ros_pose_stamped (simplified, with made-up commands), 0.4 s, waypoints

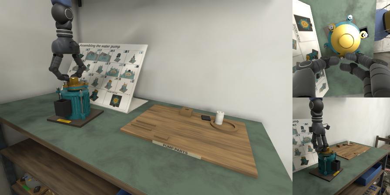R 706 -19 163, 0 0 -100, -91 42 0, 6, tips 0 -16 159, 15 19 162, -15 7 156. Base. Camera 142 -498 303, 93 20 -30, 22 -97 4
pose: {position: {x: 0.7057, y: -0.0186, z: 0.1633}, orientation: {x: 0.538, y: -0.843, z: -0.001, w: 0.001}}
gripper: {position: 0.0064}
thumb: {thumb_x: 0.0000, thumb_y: -0.0163, thumb_z: 0.1591}
index: {index_x: 0.0152, index_y: 0.0187, index_z: 0.1616}
middle: {middle_x: -0.0152, middle_y: 0.0067, middle_z: 0.1564}
base: {forward: 0.0000, left: 0.0000, turn_left: 0.000}

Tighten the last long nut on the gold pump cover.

pose: {position: {x: 0.7053, y: -0.0167, z: 0.1633}, orientation: {x: 0.570, y: -0.822, z: 0.001, w: 0.000}}
gripper: {position: 0.0088}
thumb: {thumb_x: 0.0000, thumb_y: -0.0167, thumb_z: 0.1590}
index: {index_x: 0.0152, index_y: 0.0158, index_z: 0.1608}
middle: {middle_x: -0.0152, middle_y: 0.0142, middle_z: 0.1595}
base: {forward: -0.0001, left: 0.0001, turn_left: 0.000}
